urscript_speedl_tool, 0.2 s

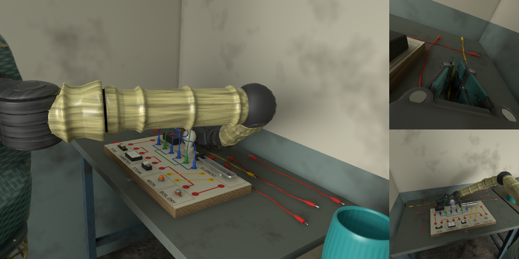R 23 537 1452, -54 30 79, 83 0 56, 11. Base. Camera 566, 2 33 95, 100 -5 0

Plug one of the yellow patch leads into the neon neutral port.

speedl(in_tool([0.000, 0.000, 0.000, 0.00, 0.00, 0.00]), a=5)
rq_move(255)
set_base([0.000, 0.000, 0.00])
